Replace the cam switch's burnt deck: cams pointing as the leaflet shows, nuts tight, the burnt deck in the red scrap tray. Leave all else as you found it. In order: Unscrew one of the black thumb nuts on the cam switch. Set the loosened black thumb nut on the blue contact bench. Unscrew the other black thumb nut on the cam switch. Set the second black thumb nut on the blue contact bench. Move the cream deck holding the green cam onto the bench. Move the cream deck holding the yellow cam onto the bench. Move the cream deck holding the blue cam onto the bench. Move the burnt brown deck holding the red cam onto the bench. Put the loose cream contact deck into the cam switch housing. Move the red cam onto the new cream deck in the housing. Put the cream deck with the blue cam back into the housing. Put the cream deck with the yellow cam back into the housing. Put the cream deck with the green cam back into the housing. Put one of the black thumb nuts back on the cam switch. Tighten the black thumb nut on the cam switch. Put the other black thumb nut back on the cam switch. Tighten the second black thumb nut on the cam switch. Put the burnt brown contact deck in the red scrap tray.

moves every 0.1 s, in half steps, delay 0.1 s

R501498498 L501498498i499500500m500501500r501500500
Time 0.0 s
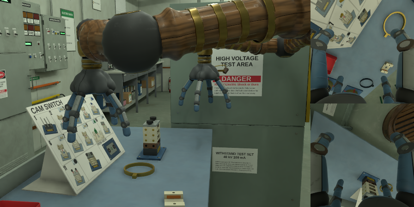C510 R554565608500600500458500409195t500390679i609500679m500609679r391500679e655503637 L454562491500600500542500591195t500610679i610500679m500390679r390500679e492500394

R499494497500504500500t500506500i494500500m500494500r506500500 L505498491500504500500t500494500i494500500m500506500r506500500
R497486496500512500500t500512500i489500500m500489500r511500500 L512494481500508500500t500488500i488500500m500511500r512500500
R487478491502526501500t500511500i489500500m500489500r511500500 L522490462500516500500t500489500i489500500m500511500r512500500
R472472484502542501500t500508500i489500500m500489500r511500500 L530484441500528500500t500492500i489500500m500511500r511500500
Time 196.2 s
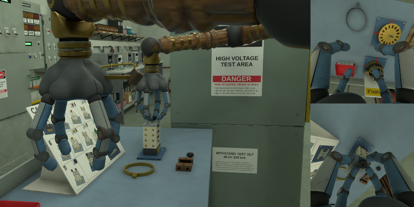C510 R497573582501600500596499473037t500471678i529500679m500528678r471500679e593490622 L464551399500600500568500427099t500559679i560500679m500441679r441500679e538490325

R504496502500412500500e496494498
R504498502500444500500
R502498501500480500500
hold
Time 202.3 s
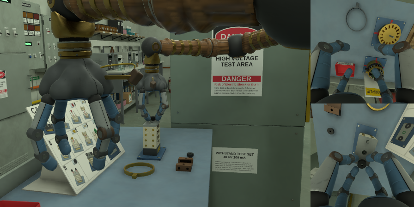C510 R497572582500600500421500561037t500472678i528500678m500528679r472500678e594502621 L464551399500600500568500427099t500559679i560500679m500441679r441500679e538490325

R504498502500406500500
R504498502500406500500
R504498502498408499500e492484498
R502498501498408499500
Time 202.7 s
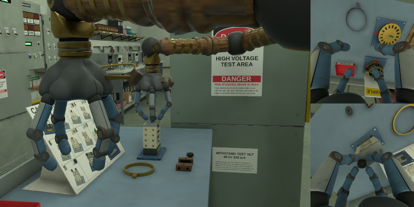C510 R497572582500600500400500494037t500472679i528500678m500528679r471500679e594499622 L464551399500600500568500427099t500559679i560500679m500441679r441500679e538490325

R502498501500408500500
R503500499500408500500e496492498
R503498499500406500500
R504498502500406500500e494484499
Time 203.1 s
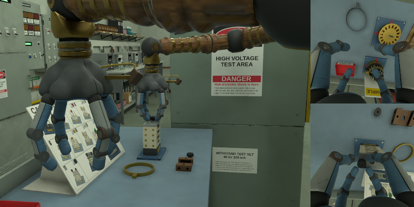C510 R497572582500600500428500431037t500472679i528500678m500528679r471500679e594496622 L464551399500600500568500427099t500559679i560500679m500441679r441500679e538490325

R504498502499408502500
R504498502499408502500
R504498500500408500500e495492497
R503498499500408500500
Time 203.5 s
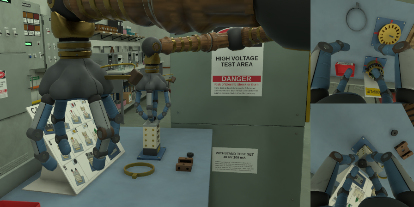C510 R497572582500600500491500400037t500472679i528500678m500528679r471500679e594494623 L464551399500600500568500427099t500559679i560500679m500441679r441500679e538490325

R502498501500406500500e495492497
R504500502500406500500
R504498502500408500500e496492498
R502498501499408502500
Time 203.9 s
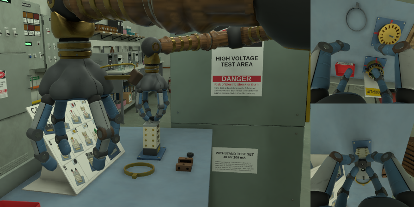C510 R497572582500600500558500419037t500472679i528500678m500528679r471500679e593492622 L464551399500600500568500427099t500559679i560500679m500441679r441500679e538490325

R502498501499408502500e496492498
R504500500500408500500
R504498502500408500500e495494497
R502500501500406500500
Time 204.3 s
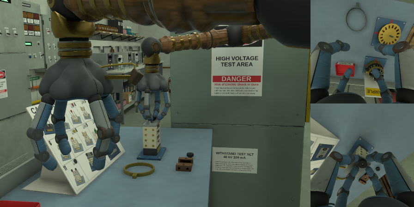C510 R497572582500600500597500476037t500472679i528500678m500528679r471500679e593490622 L464551399500600500568500427099t500559679i560500679m500441679r441500679e538490325

R502498501500416500500e495494497
R504498502499450502500
hold
hold
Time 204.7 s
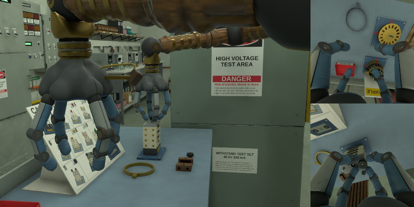C510 R497572582500600500597500525037t500472679i528500678m500528679r471500679e593489623 L464551399500600500568500427099t500559679i560500679m500441679r441500679e538490325

R503498499
hold
Rr501500499
Rt500505500i496500500m500496500r506500499
R504498502500502500500
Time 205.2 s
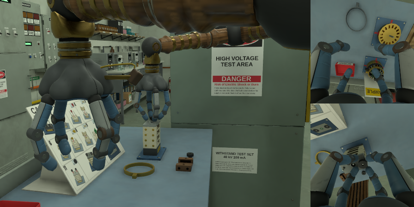C510 R497572582500600500597500524037t500472679i528500678m500528679r472500679e593489623 L464551399500600500568500427099t500559679i560500679m500441679r441500679e538490325

R504498502500504500500t500505500i496500500m500495500
R502498501500508500500t500505500i496500500m500495500r504500500
R502500501500516500500i496500500m500495500r504500500
R502500501500528500500t500501500i499500500m500499500r501500500
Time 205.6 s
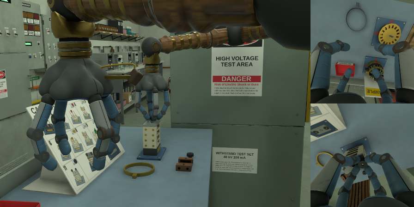C510 R497572582500600500598500519025t500479679i523500679m500523679r478500679e593489623 L464551399500600500568500427099t500559679i560500679m500441679r441500679e538490325

R504500502500550500500t500503498i495500497m500494496r505500497e495500497
R504500502500574500500t500508495i488501493m499486492r512500493
R503498499500588500500t500513492i482501489m499480488r518500489
R503498499500592500500t500512493i483501490m499481490r517500490e497510496
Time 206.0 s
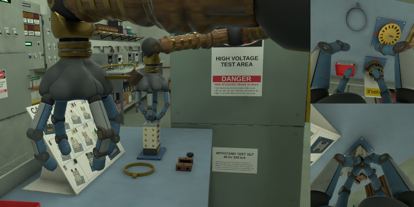C510 R497573582500600500597500475021t500480678i521499677m500521678r480500677e593489623 L464551399500600500568500427099t500559679i560500679m500441679r441500679e538490325

R503496499500592500500m499482490
R503496499500592500500e497506496
R503496499500592500500r515499491
R503496499500592500500i484502491e493504496
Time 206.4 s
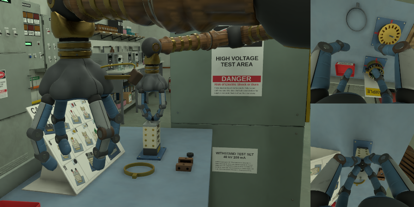C510 R497573582500600500558500418020t500481678i521499677m500521678r481500677e593491623 L464551399500600500568500427099t500559679i560500679m500441679r441500679e538490325

R503496499500592500500
R503496499500592500500
R503496499500592500500e496510495
R503496499500592500500
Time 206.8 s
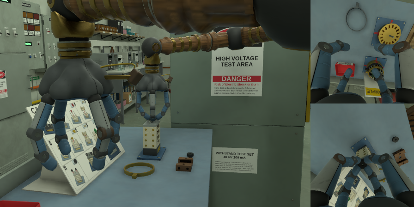C510 R497573582500600500491500400020t500481678i521499677m500520678r481499677e594493623 L464551399500600500568500427099t500559679i560500679m500441679r441500679e538490325

R501496498500594500500e494508495
R501496498500596500500
R501496498500596500500
R501496498500596500500e494510495
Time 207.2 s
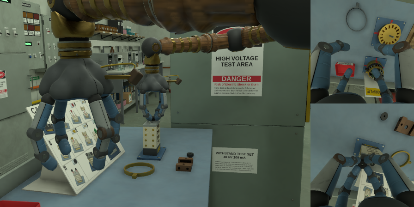C510 R497573582500600500428500431020t500480678i521499677m500520677r480499677e594495622 L464551399500600500568500427099t500559679i560500679m500441679r441500679e538490325

R501496498499596502500
R501496498499596502500
R501496498500596500500m500484491r516502491e495516493
R501496498500596500500
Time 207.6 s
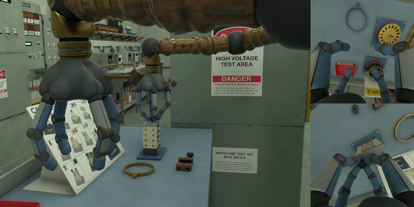C510 R497573582500600500400500497020t500480678i520499677m499520677r480499677e594499622 L464551399500600500568500427099t500559679i560500679m500441679r441500679e538490325

R501496498500596500500e496510495
R501494498499596502500
R500494500500596500500
R500496500500596500500e495514493
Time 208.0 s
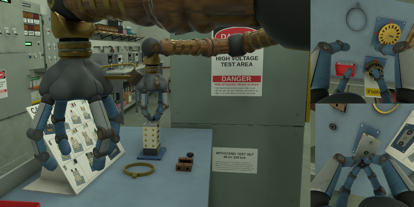C510 R497573582500600500424500565020t500480678i520499677m499520678r480499677e594501621 L464551399500600500568500427099t500559679i560500679m500441679r441500679e538490325

R500496500502596501500
R500494500501596503500t500512493i485500492e496516494
R500494500499596502500
R500496500499596502500e496516494
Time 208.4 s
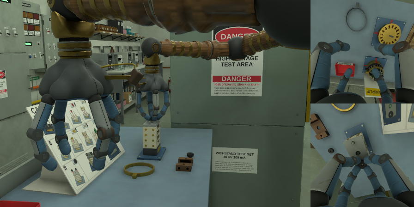C510 R497573582500600500487500599020t500481677i520499677m499521678r480500677e594505621 L464551399500600500568500427099t500559679i560500679m500441679r441500679e538490325

R500494500500596500500
R502494501500598500500
R502494501502598501500e496520491
R502494501502580501500
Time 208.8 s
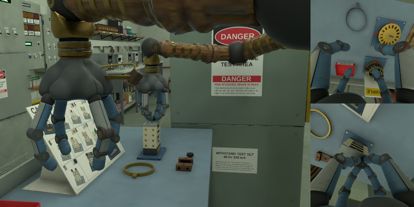C510 R497573582501600500557500582020t500481677i520499677m500521678r480500677e595510619 L464551399500600500568500427099t500559679i560500679m500441679r441500679e538490325

R502494501500542500500
R502494501499512502500
Rt500510494i486501492m500484491r515500492
Rt500511494m500483491
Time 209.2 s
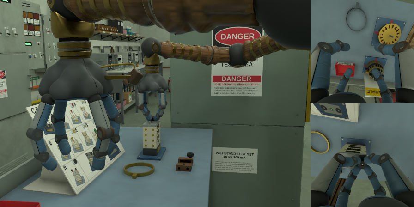C510 R497573582500600500578500563021t500481677i520499677m500521678r480500677e595512619 L464551399500600500568500427099t500559679i560500679m500441679r441500679e538490325

Rt500507497i491500496m500490495r509500496
Rt500501499i498500499m500498499r502500499
R502496501500494500500t500499500i501500500m500501500r499500500
R502496501500478500500t500499500i501500500m500501500
R502496501500458500500t500498499i502500499m500501499r499500499e493486501
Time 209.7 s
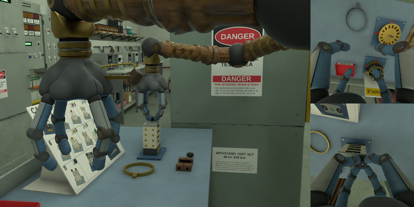C510 R497573582500600500576500565023t500480678i521500678m499523678r478500678e595512619 L464551399500600500568500427099t500559679i560500679m500441679r441500679e538490325

R504498502500430500500t500497499i502500499m501502499r498500499
R504500500500410500500t500496500i504500500m501503499r496500499e495476504
R504500500500404500500i503500501m501503500r496501500
R504498502500404500500i501500500r498501500
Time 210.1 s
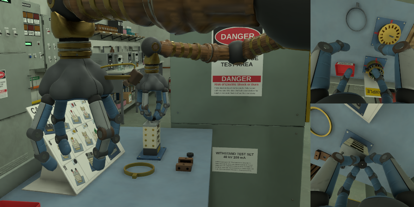C510 R497572582500600500537500593029t500476677i524500677m500525678r476500677e594509620 L464551399500600500568500427099t500559679i560500679m500441679r441500679e538490325

R504498502498404499500t500498501i502500501r499500501e495480502
R502498501500404500500t500497501i502500501m500501501r499500501
R502498501499402502500t500497501i503500501m500501501r498500501e495482502
R504500500498402499500m500501501
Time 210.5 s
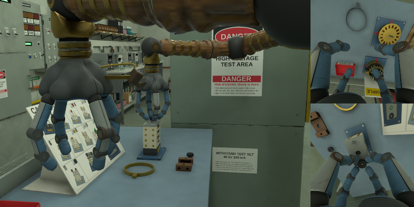C510 R497572582500600501465500594034t500474678i526500678m500527678r473500678e594504621 L464551399500600500568500427099t500559679i560500679m500441679r441500679e538490325

R504498502500404500500e491480500
R502498501500406500500t500499500r499500501
R502498501500408500500
R503498499500408500500e494486499
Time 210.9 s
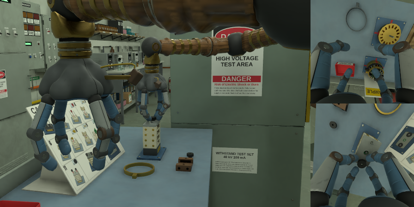C510 R497572582500600501411500546037t500472679i528500678m500528679r472500678e594500621 L464551399500600500568500427099t500559679i560500679m500441679r441500679e538490325

R504498502500408500500
R504498502500408500500e496486500
R504498502498408499500
R502498501500408500500e495490497
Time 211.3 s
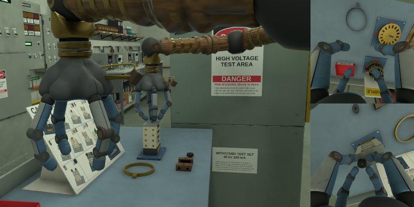C510 R497572582500600501403500477037t500471679i528500678m500528679r471500679e594497622 L464551399500600500568500427099t500559679i560500679m500441679r441500679e538490325

R502498501500408500500
R504498500500408500500e494486499
R504500500500408500500
R502498501500406500500
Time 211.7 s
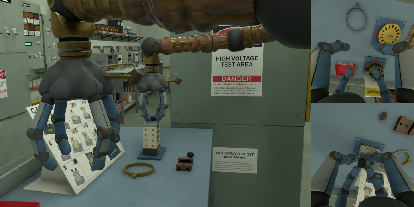C510 R497572582500600500441500420037t500471679i528500678m500528679r471500679e593495622 L464552399500600500568500427099t500559679i560500679m500441679r441500679e538490325

R502498501500406500500e495490497
R504498502499408502500
R504498502500408500500e498492499
R504498502500408500500
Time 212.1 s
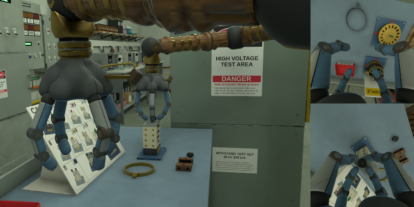C510 R497572582500600500508500400037t500471679i528500678m500528679r471500679e593493623 L464551399500600500568500427099t500559679i560500679m500441679r441500679e538490325

R502498501500408500500e495492497
R503500499500408500500
R503498499500408500500e496494498
R504498502500408500500
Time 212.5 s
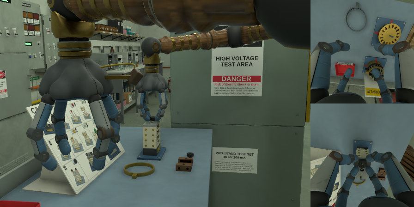C510 R497572582500600500570500429037t500471679i528500678m500528679r471500679e593491622 L464551399500600500568500427099t500559679i560500679m500441679r441500679e538490325

R504498502500408500500e496494498
R502498501499408502500
R502498501499406502500e496494498
R504498502500428500500
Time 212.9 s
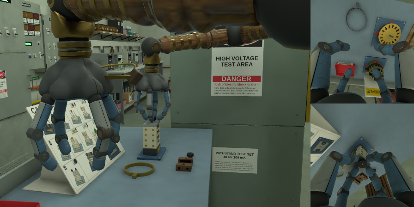C510 R497572582500600500600500492037t500471679i528500678m500528679r471500679e593490623 L464551399500600500568500427099t500559679i560500679m500441679r441500679e538490325

R504498502500466500500
hold
hold
R502498501500502500500t500502501i498500501m500497500r503500500
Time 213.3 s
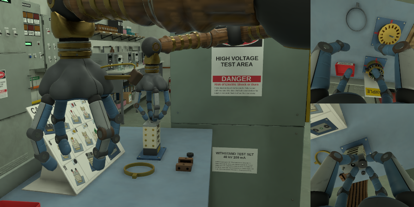C510 R497572582500600500597500525037t500471679i528500678m500528679r471500679e593489623 L464551399500600500568500427099t500559679i560500679m500441679r441500679e538490325

R503498499500504500500t500504501i496500501m500495500r505500500
R503498499500506500500t500505500i495500500m500494500r506500500
R504500502500510500500t500506500i494500500m500494500r506500500
R504500502500520500500t500503499i496500499m500497499r503500499
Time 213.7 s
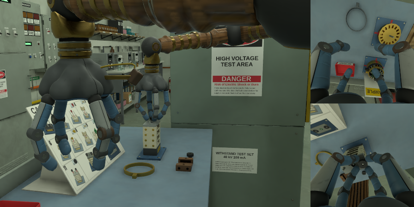C510 R497572582500600500597500522030t500475679i525500679m500524679r475500679e593489622 L464551399500600500568500427099t500559679i560500679m500441679r441500679e538490325

R504498502500536500500t500507496i489500494m500490494r510500494e493498496
R502498501500560500500t500512493i482501489m500482489r517500489
R503498499499580502500t500515491i476501485m499476485r523500486
R503496499499590502500r522499487e496506498
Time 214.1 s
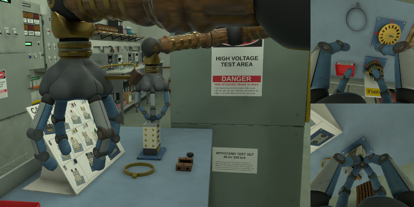C510 R497573582501600500600499494021t500480677i521499678m501521678r480501677e593489622 L464551399500600500568500427099t500559679i560500679m500441679r441500679e538490325

R503496499500592500500
R503494499500592500500i478502487
R502494501500594500500r520498488e496508495
R503496499500594500500i477503487m497478487
